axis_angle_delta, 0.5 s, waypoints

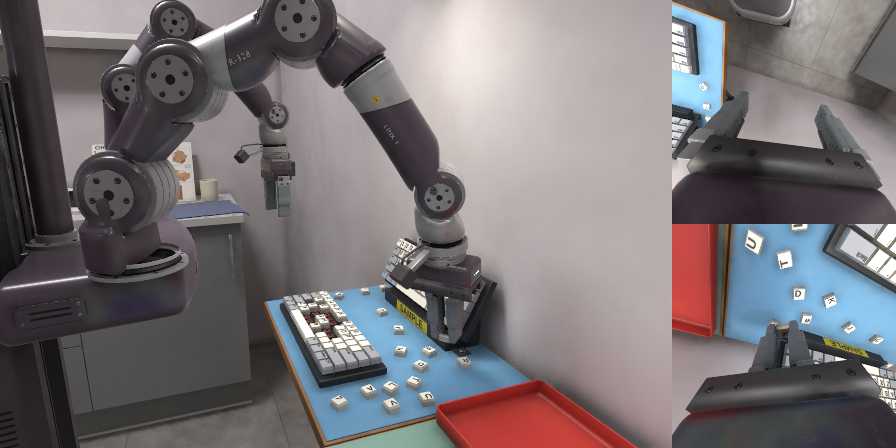R 471 -355 66, 16 7 -98, -43 90 -1, 17. L 382 178 177, 0 0 -100, 0 100 0, 94. Base. Camera 67 -816 369, 42 88 -22, 90 -44 -2

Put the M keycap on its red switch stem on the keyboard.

right position: -10.6 11.4 -0.1; rotation: 0.02 0.01 -1.00 23.9; gripper: 1.2
left position: 0.0 0.0 0.0; rotation: -0.47 -0.88 -0.09 0.1
base: 0.0 0.0 0.0
